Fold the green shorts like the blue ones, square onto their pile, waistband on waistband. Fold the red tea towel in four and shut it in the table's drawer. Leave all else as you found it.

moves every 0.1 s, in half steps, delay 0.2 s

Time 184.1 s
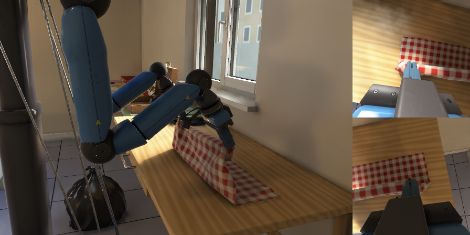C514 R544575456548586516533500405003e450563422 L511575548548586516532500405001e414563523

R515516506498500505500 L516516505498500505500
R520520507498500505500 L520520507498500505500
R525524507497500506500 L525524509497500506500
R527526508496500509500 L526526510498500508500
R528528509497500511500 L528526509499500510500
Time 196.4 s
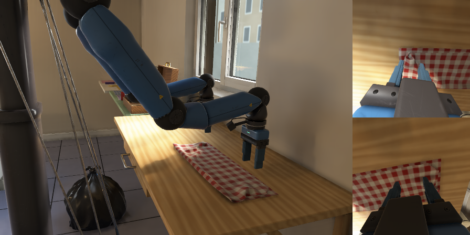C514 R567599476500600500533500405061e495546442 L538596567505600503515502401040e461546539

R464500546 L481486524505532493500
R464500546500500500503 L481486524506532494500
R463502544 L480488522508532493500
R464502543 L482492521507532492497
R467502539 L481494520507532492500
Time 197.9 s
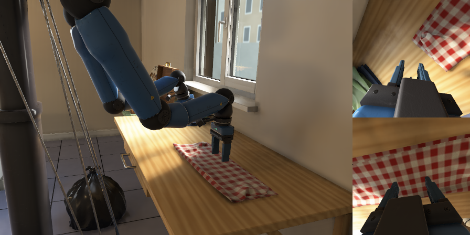C514 R544606504500600499532500405075e484549452 L520591584534593513434533432037e435559536

R490514510 L483500507509518495500
R492512507 L486502503507514496500
R494508506 L490500503505512497500
R496504505 L494500501
hold
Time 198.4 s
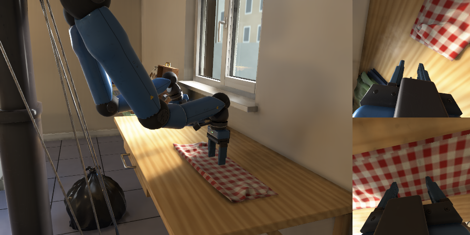C514 R542609507500600499532500405075e483549453 L516591585539591514426540446037e430560535

hold
hold
R498510501
R498520501
R498524501
R500524500
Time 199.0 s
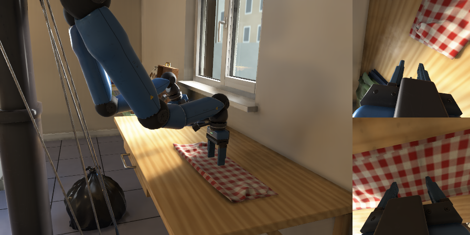C514 R541611507500600500532500405075e483549454 L516591585540591514426541447037e429560534

R500518500
R500508500
hold
R499504498500500500493
L501500502
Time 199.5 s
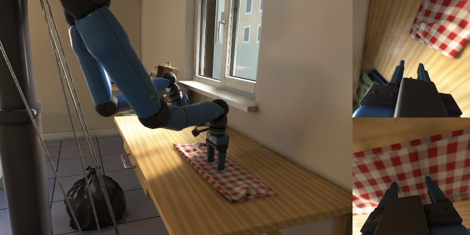C514 R541615508500600500532500405075e483548454 L516591585540591514426541447037e429560534

hold
hold
R497504499500500500494
hold
hold
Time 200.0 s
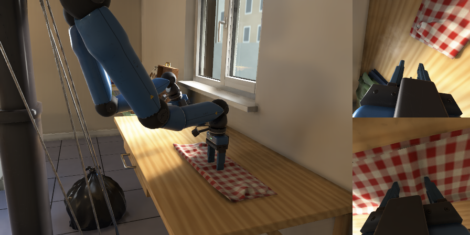C514 R541615508500600500532500405062e483549454 L516591586540591514426541447037e429560535

hold
R499504498500500500493
hold
hold
hold
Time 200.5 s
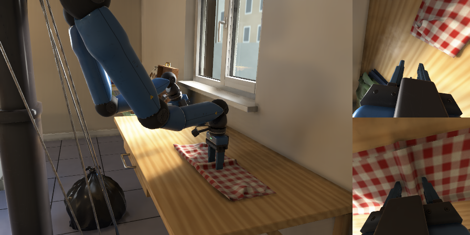C514 R541615508500600500532500405055e483549454 L516591586540591514426541447037e429560535

R499504498500500500494
hold
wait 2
R499504498498500501494
hold
hold
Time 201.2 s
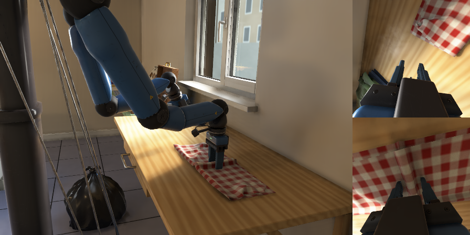C514 R541615508501600500532500405049e483549454 L516591586540591514426541447037e429560535

R499504498500500500493
hold
hold
hold
R499504498500500500494
hold
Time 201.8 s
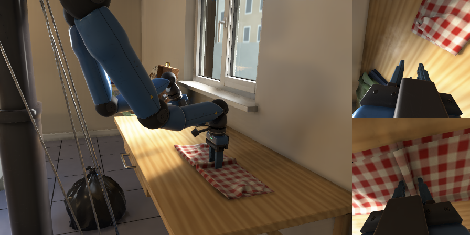C514 R541615508501600500532500405037e483549454 L516591586540591514426541447037e429560535

hold
R499504498498500501493
hold
R499504498500500500500
R499504498500500500494
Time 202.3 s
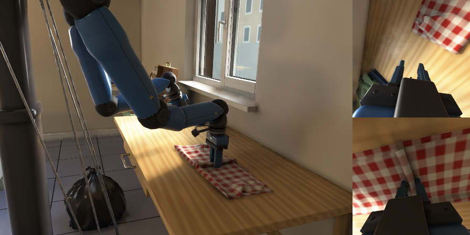C514 R541615508500600500532500405024e483549454 L516591586540591514426541447037e429560535

hold
R499504498500500500493
hold
hold
R499504498498500501493
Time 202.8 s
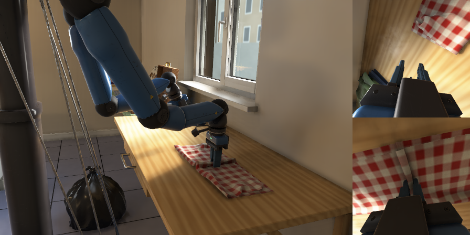C514 R541615508501600500532500405013e483549454 L516591586540591514426541447037e429560535

R499504498498500501493
R499504498500500500500
hold
hold
hold
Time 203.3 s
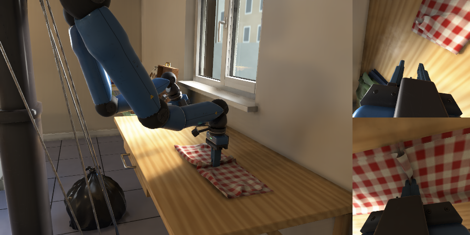C514 R541615508501600500532500405004e483549454 L516591586540591514426541447037e429560535

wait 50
R499496498
R499486498
R500472500
R500462500
R500458500
R500454500
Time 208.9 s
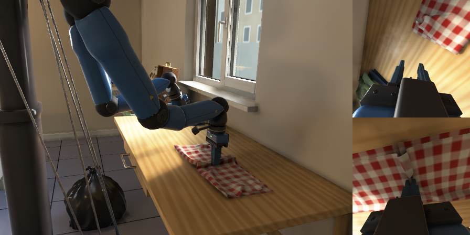C514 R541612508501600500532500405004e482549454 L516591586540591514426541447037e429560535

R500452500
R500452500499500498500
R500452500501500497500
R500452500502500495500
R500454500502500495500
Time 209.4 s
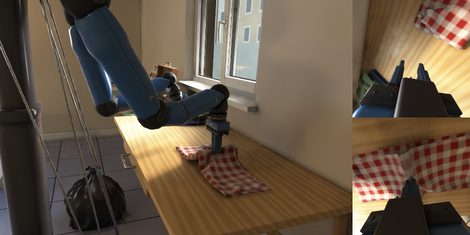C514 R541598508502600500533500405004e482549454 L516591586540591514426541447037e429560535

R500454500502500495500
R500456500502500495500
R499460498502500495500
R499468498
R500478500501500497500
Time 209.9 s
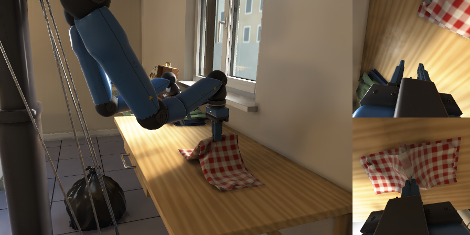C514 R541587508506600502533500405004e482549454 L516591586540591514426541447037e429560535

R500488500
hold
hold
R500500500
hold
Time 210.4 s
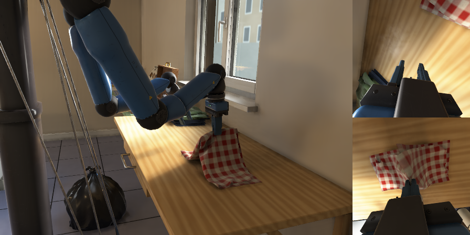C514 R541582508509600503533500405004e482549454 L516591586540591514426541447037e429560535

hold
R500496500 L499496498
R500486500e500488500 L499486498e497488499
R500470500e500472500 L500472500e497472499
R500458500e500460500 L500458500e500460500
R497450499e501456502 L498448501e501458502
R497446499e501456502 L498446501e501458502
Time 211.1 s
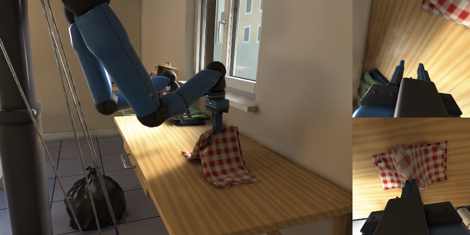C514 R542579508509600503533500405004e482546454 L516588586540591514426541447037e429558534

R500454500e501458502 L500454500e500460500
R500460500e500460500 L500460500e499460498
R500462500e499460498 L500462500e499460498
R500458500e500458500 L500460500e499460498
R500460500e500460500 L499462498e499460498
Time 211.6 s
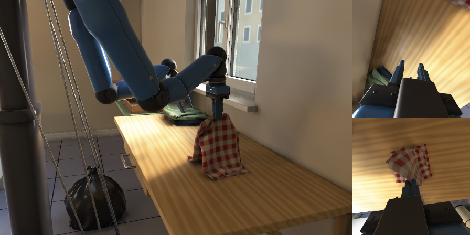C514 R541566508509600503533500405004e482535454 L516575586540591514426541447037e429546535

R499460498e500460500 L499460498e499460498
R499460498e499460498 L500460500e499460498
R500462500e499460498 L500462500e499460498
R500470500e498462497 L500470500e496460497
R500484500e498476497 L500484500e496474497
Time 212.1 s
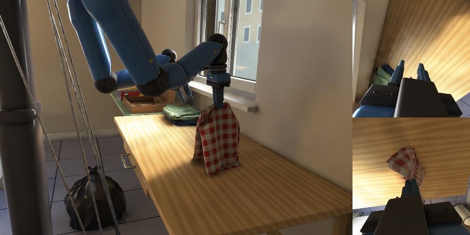C514 R541554508509600503533500405004e482521454 L516563586540591514426541447037e429532535

hold
hold
hold
hold
hold
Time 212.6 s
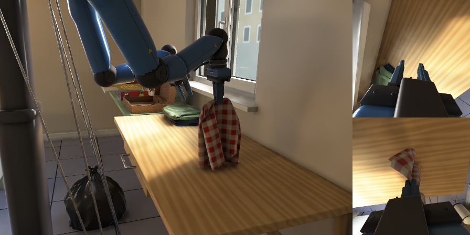C514 R541551508509600503533500405004e482518454 L516560586540591514426541447037e429529534

hold
hold
hold
hold
hold
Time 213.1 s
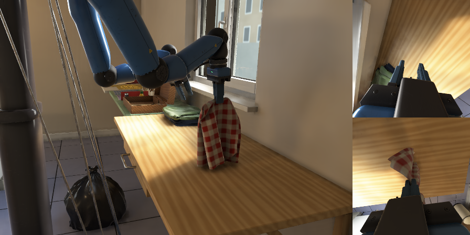C514 R541551508509600503533500405004e482518454 L516560586540591514426541447037e429529534

hold
hold
hold
hold
hold
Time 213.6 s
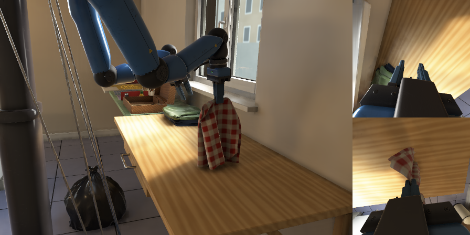C514 R541551508509600503533500405004e482518454 L516560586540591514426541447037e429529534

hold
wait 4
B498501500
B494503500
B489507500
B484510500
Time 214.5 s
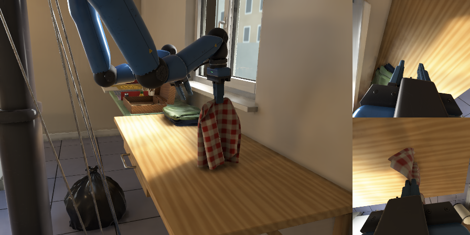C514 R541551508508600503533500405004e480518454 L516560586540591514426541447037e428529535

B480513500
B476516500
B472518500
B468520500
B465523499
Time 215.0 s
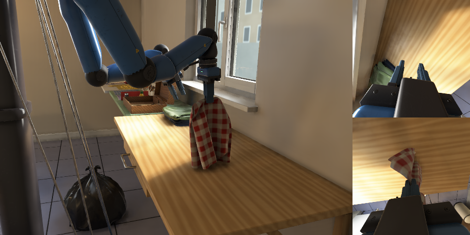C514 R529551511509600503533500405004e467518457 L503560589540591514426541447037e414529538

B462525499
B459526500
B457528500
B455529500
B453530500
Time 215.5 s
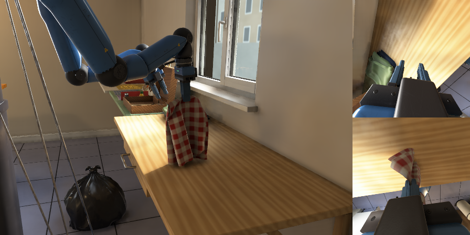C514 R508551515508600503532500405004e448518462 L482560593540591514425541447037e395529542

B452530500
B452531499
B452531500
B452531500
B452531500
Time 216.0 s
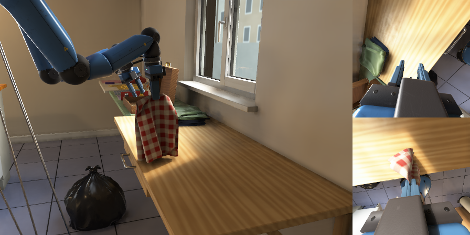C514 R475551523509600503532500405004e412518470 L449560601540591514425541447037e359529551

B454530500
B455529500
B457527499
B460526499
B463524500
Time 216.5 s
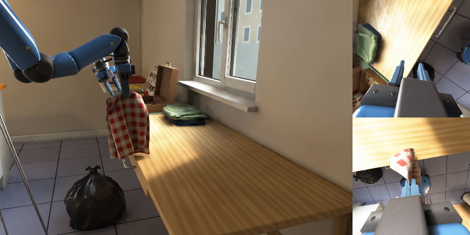C514 R445551530509600503532500405004e382518477 L419560608540591514425541447037e330529558

B467522500
B470519500
B474517500
B478514500
B482512500
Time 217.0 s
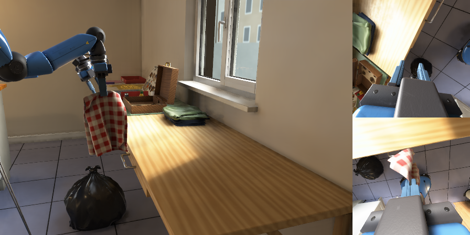C514 R423551536509600503532500405004e362518482 L398560613540591513425541447037e309529563

B486509500
B491506500
hold
hold
hold
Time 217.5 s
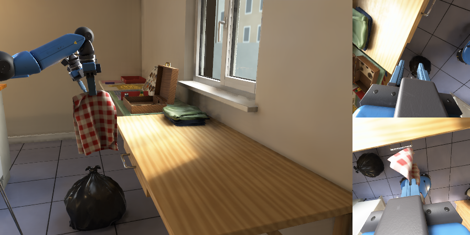C514 R414550538509600503532500405004e354518484 L389560616540591513425541447037e302529565

hold
hold
hold
hold
hold
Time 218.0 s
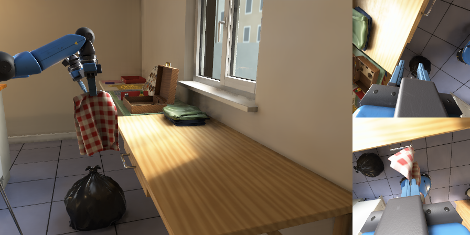C514 R415551538509600503532500405004e354518484 L389560615540591514425541447037e302529565

hold
hold
hold
hold
hold
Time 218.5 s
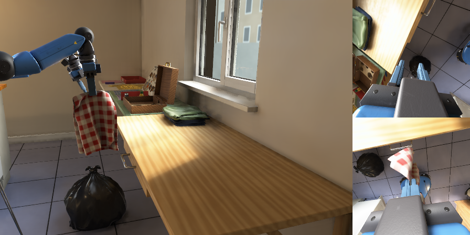C514 R414551538509600503532500405004e354518484 L389560616540591514425541447037e302529565

hold
hold
hold
hold
hold
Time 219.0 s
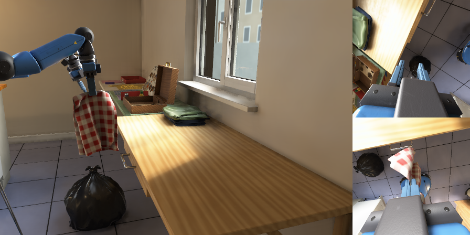C514 R414551538509600503532500405004e354518484 L389560616540591514425541447037e302529565

hold
hold
hold
hold
hold
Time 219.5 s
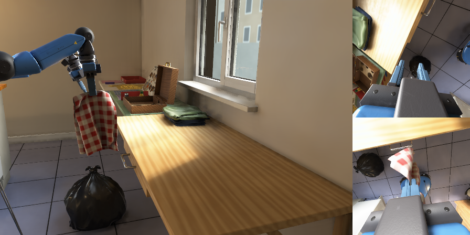C514 R414551538509600503532500405004e354518484 L389560616540591514425541447037e302529565

hold
hold
hold
hold
hold
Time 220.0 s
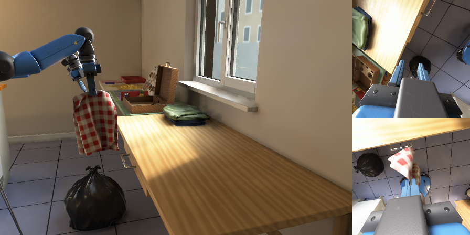C514 R414551538509600503532500405004e354518484 L389560616540591514425541447037e302529565

hold
hold
hold
hold
hold
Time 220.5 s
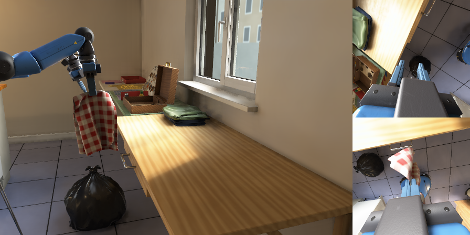C514 R414551538509600503532500405004e354518484 L389560616540591514425541447037e302529565

hold
hold
hold
hold
hold
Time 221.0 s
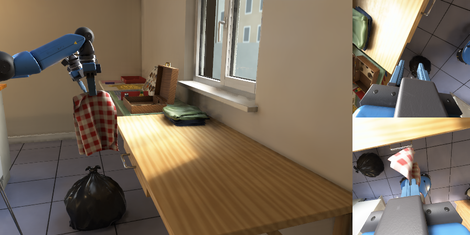C514 R414551538509600503532500405004e354518484 L389560616540591514425541447037e302529565

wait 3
R500504500 L500506500
R500514500e500516500 L500516500e500516500
R499526498e500530500 L500526500e500530500
R500536500e500538500 L500534500e500538500
R500544500e499540498 L500542500e499540498
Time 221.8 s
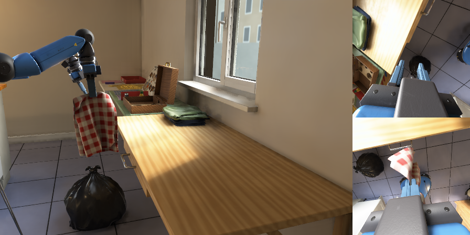C514 R414553538509600503532500405004e354519484 L389563616540591513425541447037e302530565

R500550500e499542498 L500550500e496542497
R500544500e499542498 L500546500e499542498
R500542500e500542500 L499542498e499542498
R500540500e500542500 L499542498e500542500
R500540500e500542500 L500542500e500542500
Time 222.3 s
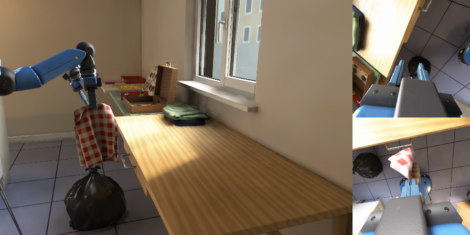C514 R414567538509600503532500405004e354533484 L389576616540591514425541447037e302544565

R500540500e500542500 L500540500e500542500
R500542500e500542500 L498540501e500542500
R500538500e500542500 L498538501e500542500
R499536498e500542500 L500538500e500542500
R499542498e500542500 L500542500e500542500
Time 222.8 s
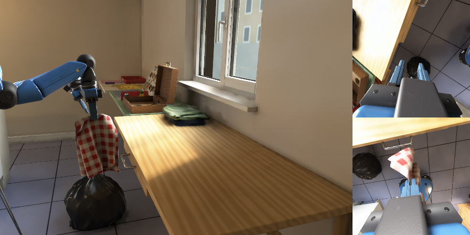C514 R414578538509600503532500405004e354542484 L389587616540591513425541447037e302553565

R500542500e500542500 L499542498e500542500
R500542500e500542500 L499542498e499542498
R498540501e500542500 L500542500e500542500
R498540501e500542500 L500540500e500542500
R500538500e500542500 L500538500e500542500
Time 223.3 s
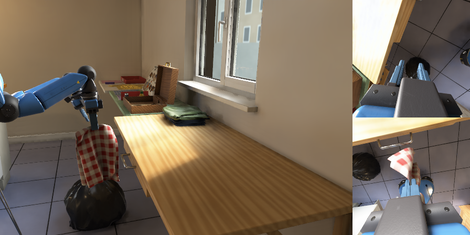C514 R414590538509600503532500405004e354556484 L389599616540591514425541447037e302567564

R500536500e500540500 L500536500e500542500
R500530500e501540502 L500530500e503540501
R500520500e501530502 L500520500e503532501
R500508500 L500510500e501516502
R499502498
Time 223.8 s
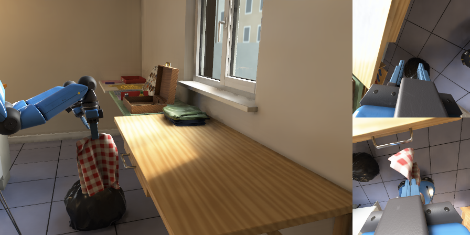C514 R414599538509600503532500405004e354565484 L389608616540591514425541447037e302576565

hold
hold
hold
hold
hold
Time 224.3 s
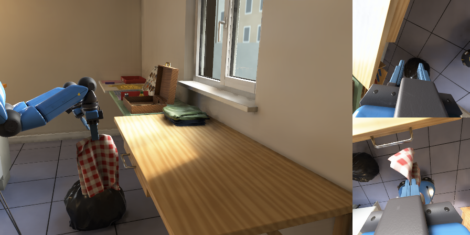C514 R414599538509600503532500405004e354567484 L389609616540591514425541447037e302578565

R502500492 L502500492502500499500
R505498484 L505502484503502496500
R506498478501500497500 L508504477
R507498475 L510504476503502496500
R508500470 L512506473504504495500
R509500467501500497500 L513506470504504495500
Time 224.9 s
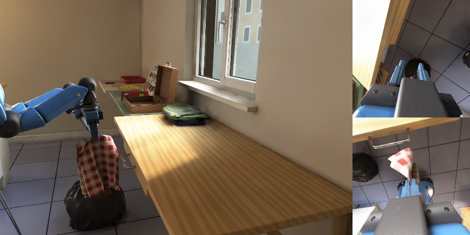C514 R415599535509600503532500405004e354568482 L390609613542590514426543448037e301579563

R513500465 L515506469504504495500
R512498461501500497500 L517508465504504495500
R512498456501500497500 L520508461504506495500
R514498455501500497500 L521508460505506493500
R515500453501500497500 L523510460507506492500
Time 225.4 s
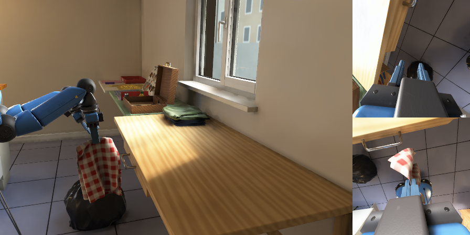C514 R418599525511599504532500405004e353570477 L394611604546587516426548453037e298579560

R515498448503500496500 L527512458507506492500
R517498445502500495500 L529512454507506492500
R518498442 L531514453507506492497
R517498440501500497500 L533514452507508492500
R518498437503500496500 L533514452507508492500
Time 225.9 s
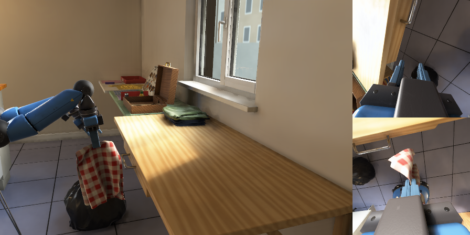C514 R423599510515599505532500405004e351573469 L402614591553582519427556461037e296580556

R518498437 L530514456505506493500
R518496437498502497500 L528514459503504494500
R518496437 L530512463504502495500
R518496437499500498500 L531512465504502495500
R517496440 L532512466504504495500
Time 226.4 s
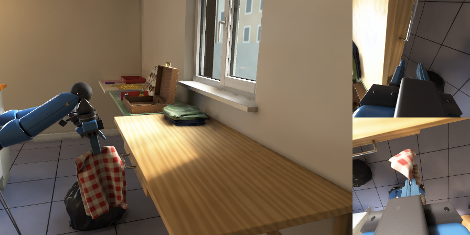C514 R428598495518598506532500405004e350574463 L410618580559578520429562468034e297580555

R515496441 L533514468503504496500
R516496443499500498500 L532514471503502496500
R515496446 L531512473503502496500
R514496451 L530512476503502496500
R513496454 L528512477503502496500
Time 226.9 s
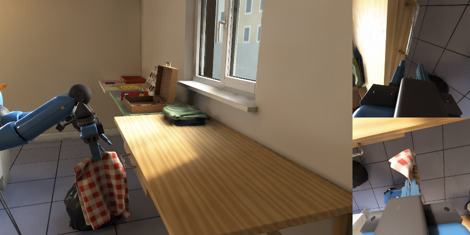C514 R433597477519598506532500405004e352575457 L420622570563575522431566472034e304579553

R512496456499500498500 L525512479503502498500
R510496460 L524508482503502498500
R507498464 L522508483503502496500
R508498466 L521508484
R508496470 L518508487502502499500
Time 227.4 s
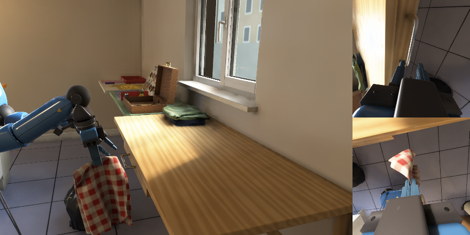C514 R436597465519598506532499405004e353574454 L427625565565573523432569475034e309577552

R506496474501502497500 L516506488502502499500
R505498476 L515506489
R504498482 L511504491501500497500
R503498489
L502500499
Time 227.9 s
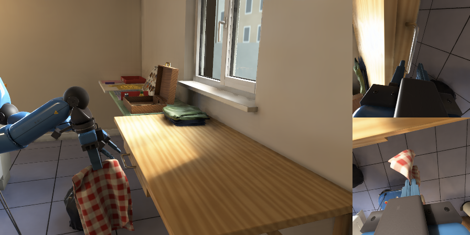C514 R438596457520598506532499405004e354574452 L432628562566571523432570477034e314576551

hold
hold
hold
hold
hold
